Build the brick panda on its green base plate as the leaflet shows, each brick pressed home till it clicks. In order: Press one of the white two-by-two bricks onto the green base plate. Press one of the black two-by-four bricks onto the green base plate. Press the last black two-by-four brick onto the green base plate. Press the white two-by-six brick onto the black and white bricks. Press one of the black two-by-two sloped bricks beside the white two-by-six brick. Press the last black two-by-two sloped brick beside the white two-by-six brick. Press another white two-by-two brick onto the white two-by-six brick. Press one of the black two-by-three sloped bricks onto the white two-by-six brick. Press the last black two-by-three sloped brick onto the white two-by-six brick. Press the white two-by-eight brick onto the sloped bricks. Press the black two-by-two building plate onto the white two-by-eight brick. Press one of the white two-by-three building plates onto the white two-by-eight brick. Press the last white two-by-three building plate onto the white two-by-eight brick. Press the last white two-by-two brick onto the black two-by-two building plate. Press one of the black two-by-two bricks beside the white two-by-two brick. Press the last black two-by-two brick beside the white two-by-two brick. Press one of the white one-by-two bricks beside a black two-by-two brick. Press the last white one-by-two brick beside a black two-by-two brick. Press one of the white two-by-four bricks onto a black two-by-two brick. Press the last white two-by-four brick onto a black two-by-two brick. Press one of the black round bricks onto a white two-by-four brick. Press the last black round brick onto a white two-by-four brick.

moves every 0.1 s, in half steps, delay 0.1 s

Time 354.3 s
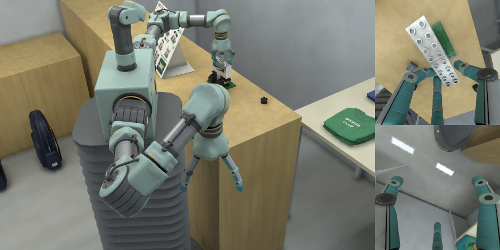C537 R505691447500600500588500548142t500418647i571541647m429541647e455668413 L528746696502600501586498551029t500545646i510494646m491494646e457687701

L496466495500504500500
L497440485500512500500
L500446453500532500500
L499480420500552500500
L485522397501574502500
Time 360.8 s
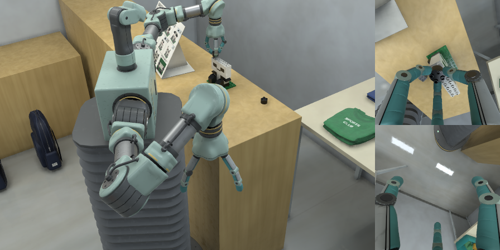C537 R505691447500600500588500548142t500418647i571541647m429541647e455668413 L522736716500600500586500551025t500520645i518489645m482490645e454687701

L500510497
L499508498
L497506500500502500500
L497504500
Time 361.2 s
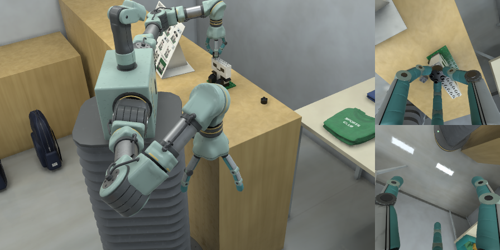C537 R505691447500600500588500548142t500418647i571541647m429541647e455668413 L523738716498600501588501548025t500520645i518489645m482490645e455686701

L497502500
hold
hold
L497506500e504514499
L497512500e506514498
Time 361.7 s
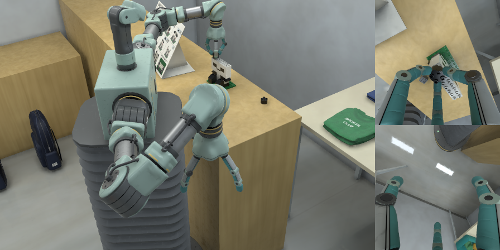C537 R505691447500600500588500548142t500418647i571541647m429541647e455668413 L522739716498600501588501547025t500520645i518489645m482490645e455687701

L497518500498500501500
L497520500500500503500
Lm527514483
hold
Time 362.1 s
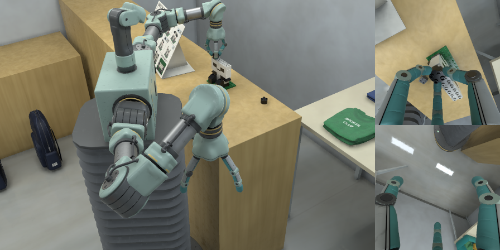C537 R505691447500600500588500548142t500418647i571541647m429541647e455668413 L522740716498600501588501547025t500520645i518489645m482490645e455688701

L497508500m526515483
L497500500500500500500
L497498500
hold
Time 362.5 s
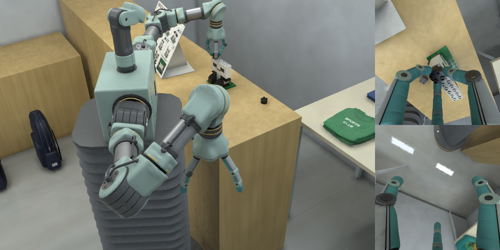C537 R505691447500600500588500548142t500418647i571541647m429541647e455668413 L522740716498600501588501547025t500520645i518489645m482490645e455688701

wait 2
Lt500484492i479512488m521512488
Lt500494498i492504497m508504497
Lt500501500i501500500m499500500
Lt500502500i502499500m498499500
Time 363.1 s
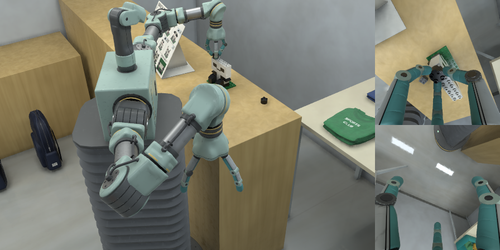C537 R505691447500600500588500548142t500418647i571541647m429541647e455668413 L522740716498600501588501547027t500521646i519489646m482489646e455688701

Lt500503500i502499500m498499500
Lt500503500i503498500m497498500
Lt500503500
hold
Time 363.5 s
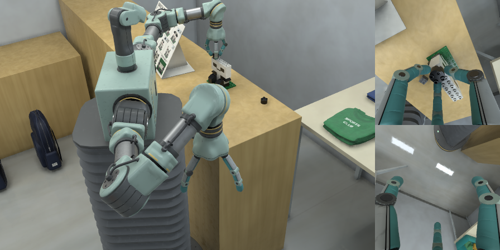C537 R505691447500600500588500548142t500418647i571541647m429541647e455668413 L522740716498600501588501547033t500524646i522487646m479488645e455688701

hold
Lm499499500
hold
Lt500501500i501499500m499499500
Lt500502501m498499501
Lt500503501i502499501
hold
Lt500501500i501500500
L499494498m498499501
L504468495500504500500
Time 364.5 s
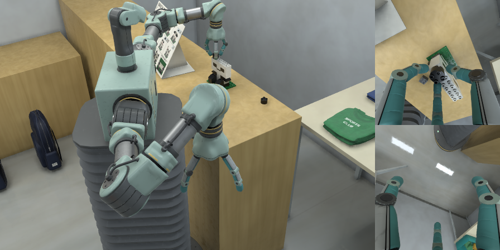C537 R505691447500600500588500548142t500418647i571541647m429541647e455668413 L522740716498600501588501547041t500528646i525486646m476486646e455688701

L515446489500510500500
L543450471499524498500
L572476453500536500500
L594508439500546500500
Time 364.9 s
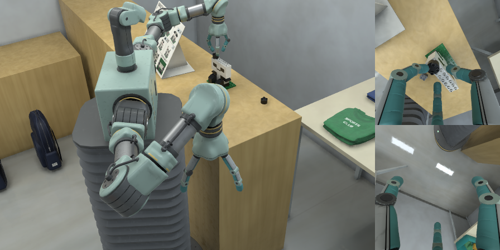C537 R505691447500600500588500548142t500418647i571541647m429541647e455668413 L527733714499600501592501540042t500528646i525486646m475485647e458688701

L602526433500552500500
L601536432500554500500
L596538428499556498500t500501500
L590536423500556497500
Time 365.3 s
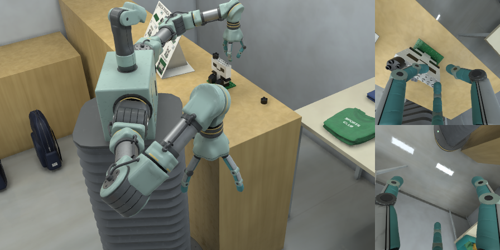C537 R506691447500600500588500548142t500418647i571541647m429541647e455668413 L544738703498600501599502511042t500528646i525486646m475485647e474691697

L582536416499556498500
L578536409499556498500
L571538404499556498500
L568538399499556498500
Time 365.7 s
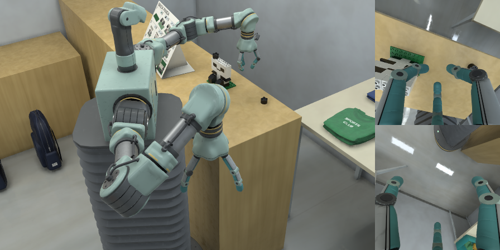C537 R505691447500600500588500548142t500418647i571541647m429541647e455668413 L559745688499600500597501478042t500529646i525486646m475485647e488694690

L560538395500556500500
L556538393500556500500
L551540396499556498500
L543548410499550498500
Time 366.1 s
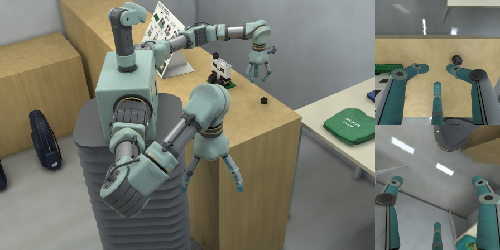C537 R505691447500600500588500548142t500418647i571541647m429541647e455668413 L570752671499600501585501447042t500529646i525486646m475485647e499697682

L533556429499544498500
L519556454499534498500
L510552476499526498500
L503532490
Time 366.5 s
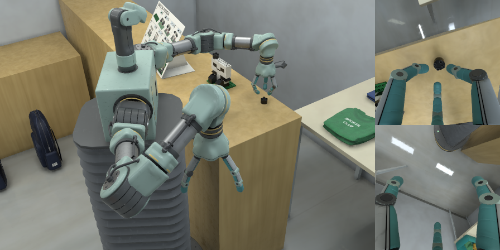C537 R505691447500600500588500548142t500418647i571541647m429541647e455668413 L576761659499600500569500427042t500529646i525486646m475485647e507702675

hold
hold
hold
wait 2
L497498502
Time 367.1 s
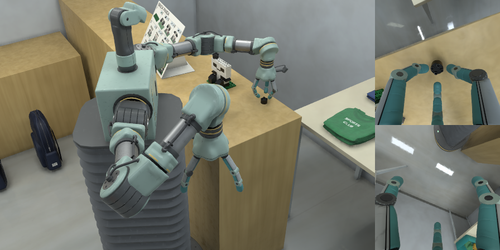C537 R505691447500600500588500548142t500418647i571541647m429541647e455668413 L576764658500600500566500424042t500529646i525486646m475485647e507704674

hold
hold
hold
L498512501
L498526501
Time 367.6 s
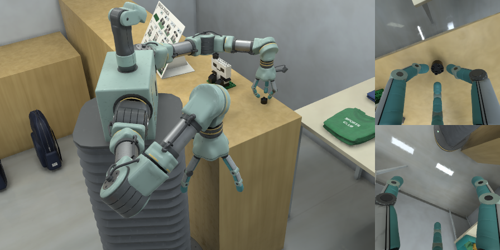C537 R505691447500600500588500548142t500418647i571541647m429541647e455668413 L576764658500600500566500424042t500529646i525486646m475485647e507704674

L498536501
L497534500
L497522500
hold
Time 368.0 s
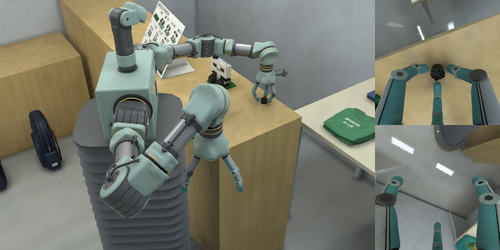C537 R505691447500600500588500548142t500418647i571541647m429541647e455668413 L576770658500600500566500424042t500529646i525486646m475485647e507707673

hold
hold
Lt500496500i497501500m504503499
Lt500489500i491505500m510506499
Lt500495498i493504498m508505497
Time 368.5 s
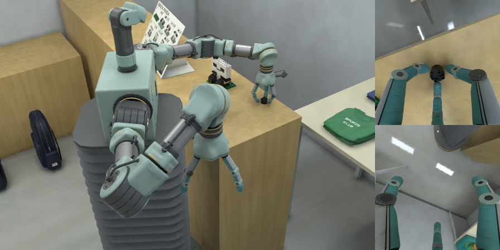C537 R505691447500600500588500548142t500418647i571541647m429541647e455668413 L576771658500600500566500424038t500527646i524486646m476486647e507708673

Lt500498500i499501500m502501500
Lt500496499i495503498m505502498
Lt500486495i484509493m515508493
Lt500478490i474515485m525515485
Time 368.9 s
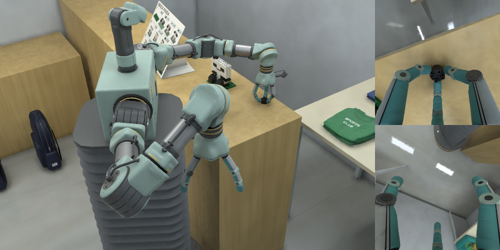C537 R505691447500600500588500548142t500418647i571541647m429541647e455668413 L576771658500600500566500425027t500521646i519489646m482489646e507708673

Lt500478488i472516482m527516482
hold
hold
L491468504500492500500t500479489
